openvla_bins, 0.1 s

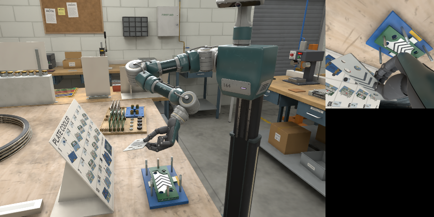R -59 127 871, -94 24 -22, 23 97 5, 0, tips 15 40 124, 24 52 125, 6 53 125, -10 43 56, -22 42 51. Base. Camera 545, 0 -95 -32

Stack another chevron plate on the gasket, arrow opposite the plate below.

140 136 121 137 117 125 0 128 128 128 128 128 128 128 128 128 128 128 128 128 128 128 128 128 128
